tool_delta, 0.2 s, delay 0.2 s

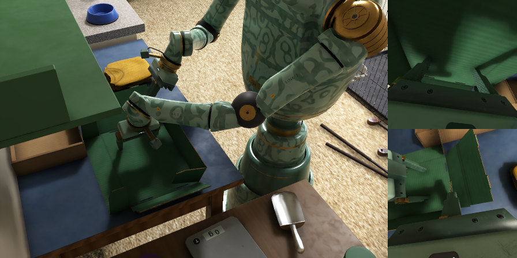R -153 791 1000, -52 82 -24, -42 0 91, 0. L -183 862 877, -17 92 34, -90 0 -43, 101. Base. Camera 879, -1 68 73, 100 1 0

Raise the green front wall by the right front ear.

R514500528500501500501 L503499507500501500500 B500500500
